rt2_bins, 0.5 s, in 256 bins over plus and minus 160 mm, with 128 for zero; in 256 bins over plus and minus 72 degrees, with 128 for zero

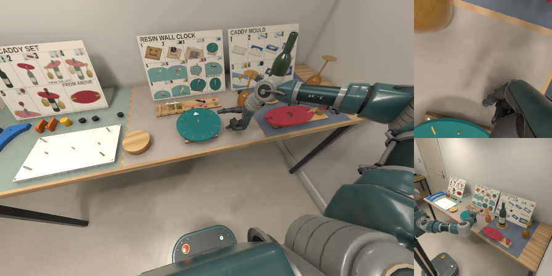R 522 -200 50, 35 81 -48, -17 -45 -88, 60, tips 16 -8 123, 16 91 127, 6 43 74, -10 41 67, -21 39 60. Base. Head -14 53. Camera 123 -20 492, 59 -14 -80, -24 -97 0

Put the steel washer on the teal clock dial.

0 126 137 123 96 137 131 178 129 143 114 129 103 117 128 128 128 128 128 128 128 128 128 128 128 128 128 128
